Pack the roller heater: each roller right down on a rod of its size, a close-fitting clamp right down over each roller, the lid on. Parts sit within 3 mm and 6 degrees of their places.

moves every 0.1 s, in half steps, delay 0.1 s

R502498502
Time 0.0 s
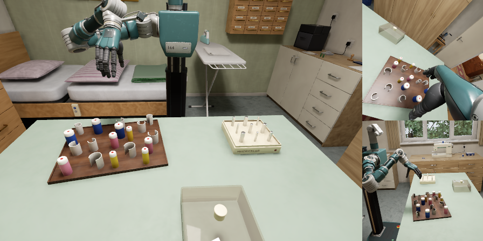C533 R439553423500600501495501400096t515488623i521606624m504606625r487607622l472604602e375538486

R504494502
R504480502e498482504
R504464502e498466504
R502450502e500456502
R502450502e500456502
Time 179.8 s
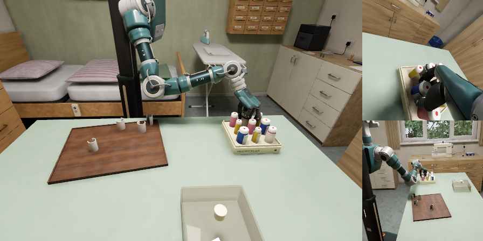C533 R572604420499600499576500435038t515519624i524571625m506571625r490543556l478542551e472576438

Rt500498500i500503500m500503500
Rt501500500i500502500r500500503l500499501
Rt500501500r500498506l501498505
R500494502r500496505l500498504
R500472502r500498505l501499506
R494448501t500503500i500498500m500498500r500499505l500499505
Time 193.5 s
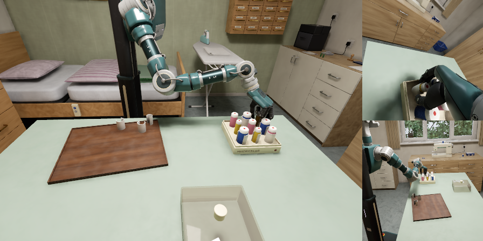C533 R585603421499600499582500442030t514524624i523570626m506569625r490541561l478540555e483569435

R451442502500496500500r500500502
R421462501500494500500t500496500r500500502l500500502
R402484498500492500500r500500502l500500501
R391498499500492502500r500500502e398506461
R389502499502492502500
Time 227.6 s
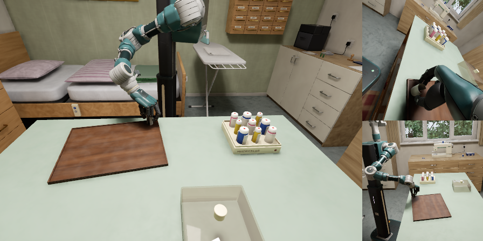C533 R464610431499600500596501473030t515524624i523569625m506569625r490540566l478540559e434542512

Rt500504500i500494500m500495500
Rt500502499i500497499m500499499
Rt501508498i500497499m500497499r500500498l501500499
Rt501509498r500500497l501501497
Rt501509498i499496499m500497499
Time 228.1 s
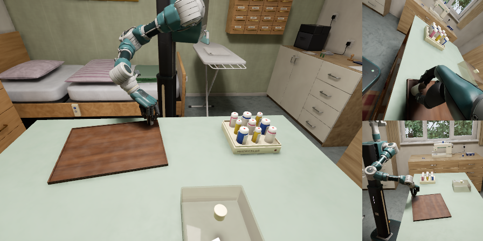C533 R464610431499600500596501473022t515528624i524566625m507564625r490540565l478540558e434542512

R504482500500498500500i499495499r500500497l501500498
R506456501500496500500r500500497l500500498e498496502
R516432498500488500500l500500498e497498494
R533418494500476500500r500500497l500500498e491500477
R556418487500468500500t501509498i499494499m499496499l500501498e482498451
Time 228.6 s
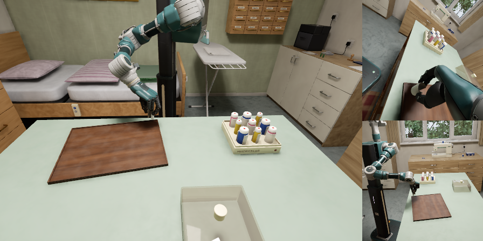C533 R466599430499600500598501479022t515529624i524567626m507564625r490540561l478540554e434541512

R577430479500466500500t501510498r500501497l500501498e482510431
R594448475502466500500t501511497i499493498m500496499l500501498e500546415
R602464474502466500500r500501498l500501498e524578404
R606478473500468500500r500501498e539584394
R608486471500466500500e532558387
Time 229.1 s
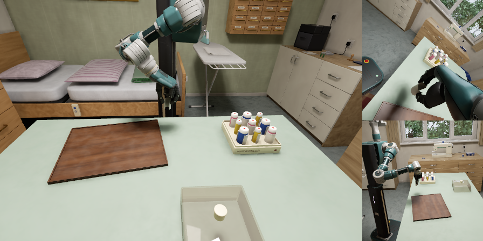C533 R488585424499600500599501510021t515529624i524566626m506564625r490541557l478542551e434549494

R608492471500466500500
R608496471500466500500r500502499
R610500471500466500500
R610500473500466500500
R610498471500466498500
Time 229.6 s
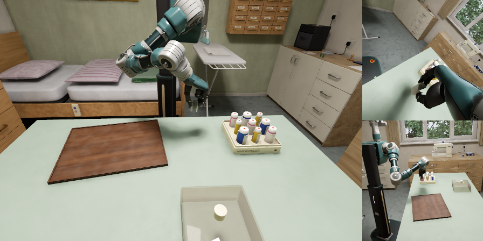C533 R517584416498600500592502540021t515529624i524566625m507564625r490543555l478542551e442558463

R610498471500466498500e555482376
R608498473500468498500e563474381
R606498475500468498500
R598498476498470498500
R587498478498474498500
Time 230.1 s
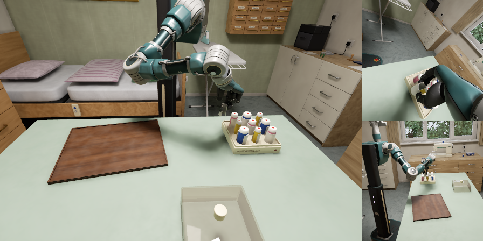C533 R545584409498600501575501566021t515529624i524566625m507564625r490543555l478542551e459553431

R568500484500480498500
R554498490500484498500
R531498496
R512498499
hold
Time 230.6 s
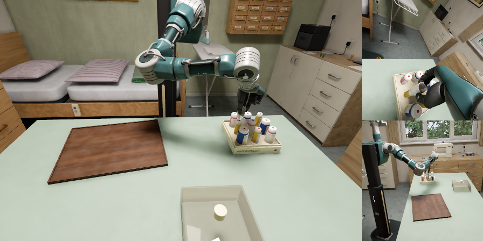C533 R559584405498600500565501576021t515529624i524566625m507564625r490543555l478542551e473547417

hold
hold
hold
R498498504
R496498503
R496498503
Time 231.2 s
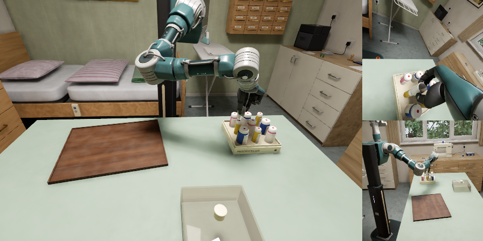C533 R559584405499600500565501576021t515529624i524566625m507564625r490543555l478542551e473547417

hold
hold
R500510502
R502520500
R502522500
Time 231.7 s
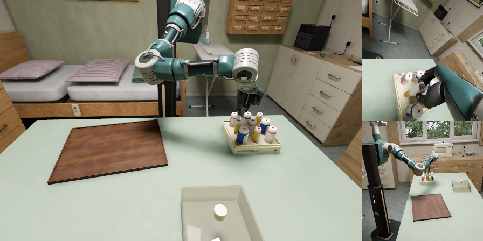C533 R559585405499600500566501576021t515529624i524566625m507564625r490543555l478542551e473548417

R500520500
R500526502
R500532502
R500540502
R500544504
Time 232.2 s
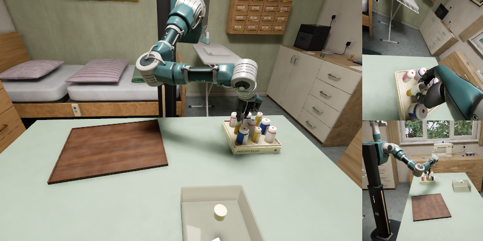C533 R559593405499600500565501576021t515529624i524566625m507564625r490543555l478542551e474550418

R500542504
R498534502
R500528502
R500520504
R500510504
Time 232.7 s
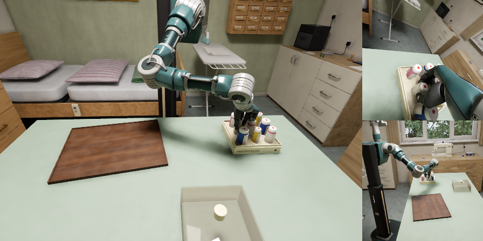C533 R559603405499600500565501576021t515529624i524566625m507564625r490543555l478542551e474553421

hold
R500500502
hold
Rt502508498i499495499
Rt500503500i500498500m500499500
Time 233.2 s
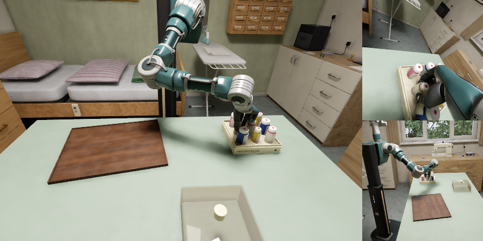C533 R559603405499600500565501576021t515529624i524566625m507564625r490543555l478542551e474553421

Rt500499500i500501500m500501500
Rt500499500i500501500m500502500
Rt500498500i500502500m500502500
Rt500498500i500503500m500503500
Rt500497500m500503500
Ri500501500m500503500r500498502l501499502
Rr500499504l500499503
Rr500498507l500499503
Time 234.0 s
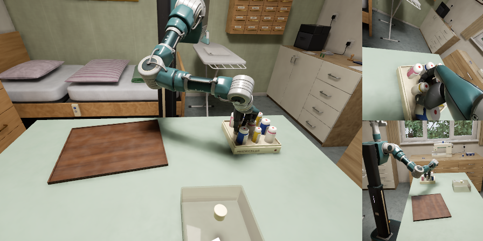C533 R559603405499600500565501576030t515524624i524570626m507568625r490543556l478542551e474553421

R500494502m500501500l501498506
R498474502r500500504
R496452500t500498500i500502500m500503500r500500502l500500503
R490440485500508500500t500495500i500504500m500505500r500500502l500500502
R484444466500520500500i500504500
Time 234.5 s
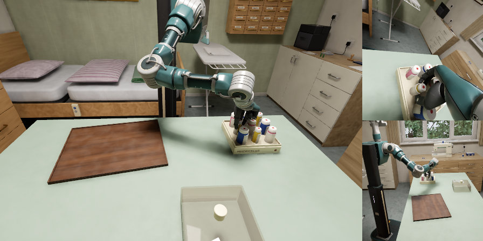C533 R559598405499600500565501576032t515524624i524570626m507570625r490541563l479539558e474552420

R476460449500530500500t500497500r500500502
R473478440500536500500r500499501
R472490436500538500500r500499501
R472494436500538500500e487496506
R472496436500538500500
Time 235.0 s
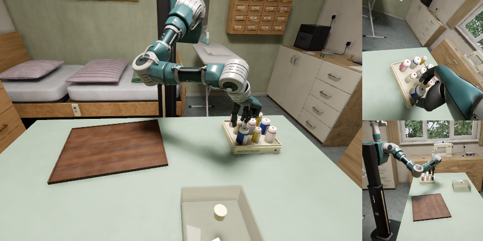C533 R553590391499600500583501556040t515519624i524574626m507575625r490540566l479539559e470550421

R472498436498538500500
R472500436498538502500
R473498436498538502500
R473498436498538500500
R472498436498538500500
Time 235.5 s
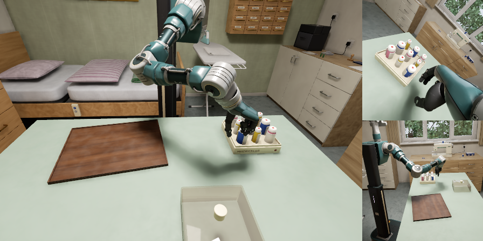C533 R546589373499600500597501524040t515519624i524574626m507575625r490540566l479539559e468550422

R472498436500538500500
R473498436500538500500
R473500436498538500500
R472498436498538502500
R472498436498538502500e506486485
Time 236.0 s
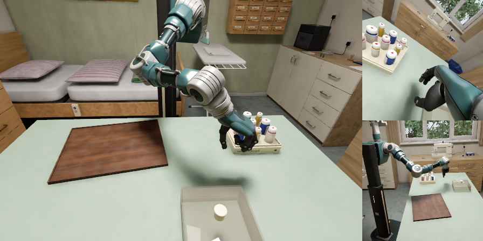C533 R539589356500600500599501490040t515519624i524574626m507575625r490540566l479539559e468550422

R473498436498538500500e508484483
R473500436498538500500
R473500436498538500500
R473500436498538502500
R473500436500538502500
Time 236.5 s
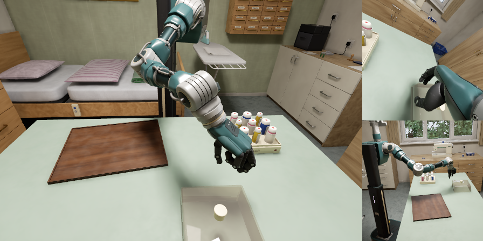C533 R532589338499600500590500456040t515519624i524574626m507575625r490540566l479539559e470546418

R473500436500538502500
R473502436498538500500
R475504439498536500500
R475508441498536502500
R480510451498530502500
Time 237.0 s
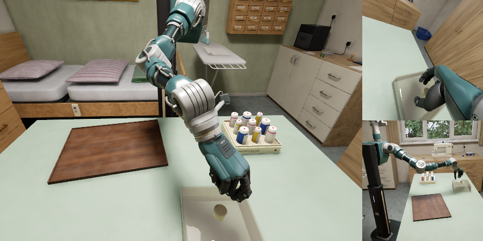C533 R525590320499600500570501428040t515519624i524574626m507575625r490540566l479539559e477542413

R484512464498522502500
R492508483498512500500
R496500498
hold
hold
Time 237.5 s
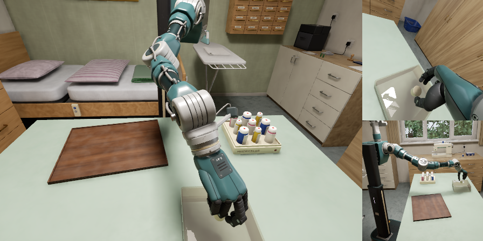C533 R522592311498600499557500418040t515519624i524574626m507575625r490540566l479539559e482539409

hold
hold
R499498506
R499496508
hold
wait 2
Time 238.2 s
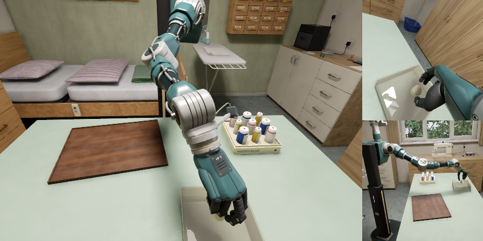C533 R522592312498600499557500418040t515519624i524574626m507575625r490540566l479539559e482539410

R500510504
R500522504
R500528504502500500500
R500524504
R500518504
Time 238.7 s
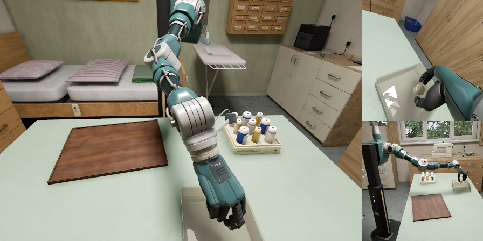C533 R522597311498600500557501418040t515519624i524574626m507575625r490540566l479539559e484540409

R497512506
R499504506
hold
hold
Rt500503500i500496500m500497500
Rt500509500i500491500m500492500
